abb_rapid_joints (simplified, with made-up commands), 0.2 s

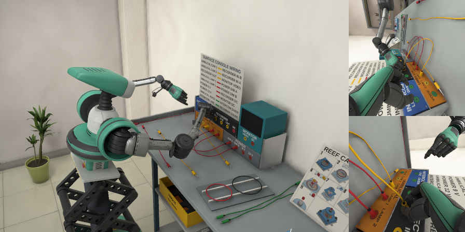R joints 84 18 -61 69 68 -49 -64, 725 9 129, 73 -2 -69, 1 100 -1, 1, tips 15 36 124, 16 59 126, 7 45 63, -10 43 56, -22 42 51. L joints 93 60 -72 89 114 -50 -94, 648 216 175, 73 -9 -68, 12 99 0, 13, tips 15 -27 125, 16 -67 125, 6 -43 74, -10 -40 66, -22 -39 59. Torso joints 196. Base. Camera -276 -1354 948, 43 79 -43, 88 -47 0
T_ROB_R: MoveAbsJ [83.7,18.4,-60.5,68.6,68.1,-49.2,-63.8], v10, fine, tool0;
T_ROB_R: g_MoveTo 0.9;
T_ROB_R: Set_thumb [15.5,36.4,124.4];
T_ROB_R: Set_index [16.2,59.3,126.4];
T_ROB_R: Set_middle [6.5,45.2,62.8];
T_ROB_R: Set_ring [-9.9,43.2,55.8];
T_ROB_R: Set_little [-22.1,41.9,51.3];
T_ROB_L: MoveAbsJ [93.0,60.4,-72.1,89.4,113.6,-49.9,-93.7], v10, fine, tool0;
T_ROB_L: g_MoveTo 13.0;
T_ROB_L: Set_thumb [15.3,-26.9,124.7];
T_ROB_L: Set_index [15.7,-66.7,125.5];
T_ROB_L: Set_middle [6.1,-43.1,73.8];
T_ROB_L: Set_ring [-9.8,-39.9,66.1];
T_ROB_L: Set_little [-21.6,-38.5,59.4];
Set_torso [196.2];
Set_base [0.0,0.0,0.0];

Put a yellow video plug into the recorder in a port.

T_ROB_R: MoveAbsJ [84.2,16.7,-60.2,64.5,69.1,-48.4,-66.6], v100, fine, tool0;
T_ROB_R: g_MoveTo 0.0;
T_ROB_R: Set_thumb [19.1,66.3,110.5];
T_ROB_R: Set_index [21.6,27.3,110.8];
T_ROB_R: Set_middle [6.5,45.3,62.8];
T_ROB_R: Set_ring [-10.0,43.3,55.4];
T_ROB_R: Set_little [-21.8,41.9,51.5];
T_ROB_L: MoveAbsJ [92.8,59.8,-72.2,88.4,113.7,-50.1,-94.1], v20, fine, tool0;
T_ROB_L: g_MoveTo 13.3;
T_ROB_L: Set_thumb [15.5,-26.6,123.9];
T_ROB_L: Set_index [16.0,-67.1,125.6];
T_ROB_L: Set_middle [6.1,-43.0,74.0];
T_ROB_L: Set_ring [-9.8,-39.9,66.3];
T_ROB_L: Set_little [-21.2,-38.5,58.6];
Set_base [-0.2,-0.1,0.0];
